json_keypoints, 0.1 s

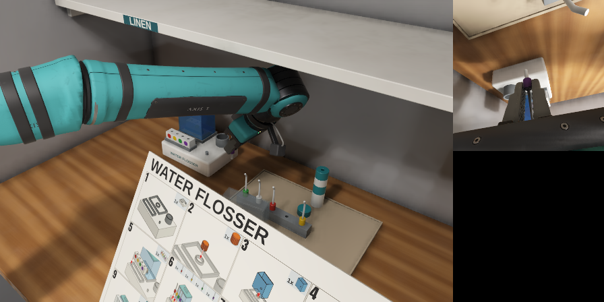R 690 -116 962, 4 56 -83, -100 7 0, 12. Camera 92 -566 1456, 65 51 -56, 62 -79 0
{"arm": {"points": [685.6, -182.9, 1061.0, 706.1, -116.9, 961.6, 674.3, -114.5, 961.7]}}

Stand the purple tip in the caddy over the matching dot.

{"arm": {"points": [680.4, -106.8, 1068.3, 698.6, -39.5, 969.5, 669.5, -37.7, 969.7]}}
